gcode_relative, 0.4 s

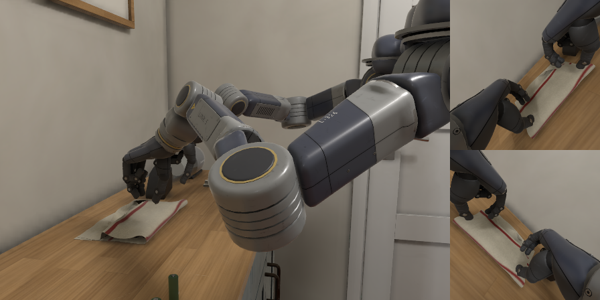R 587 -70 970, 13 4 -99, 95 27 14, 30, tips 15 25 124, 24 69 125, 7 69 126, -10 40 66, -21 39 59. L 586 79 969, 13 -4 -99, -96 25 -14, 30, tips 15 -24 124, 24 -69 125, 7 -69 125, -10 -40 66, -21 -39 60. Base. Camera 240 751 1178, 25 -96 -16, -97 -25 0

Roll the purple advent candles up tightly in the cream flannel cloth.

T1 G91 G1 X0.1 Y-0.1 Z0.3 A0.0 B0.0 C0.0 S39.8
T1 M100 (thumb) 53.1 47.3 -24.0
T1 M100 (index) 3.0 64.1 -18.8
T1 M100 (middle) -1.0 56.1 -2.6
T1 M100 (ring) -4.9 31.7 51.2
T1 M100 (little) -3.4 9.1 30.9
T2 G91 G1 X0.0 Y0.0 Z0.0 A0.0 B0.0 C0.0 S29.9
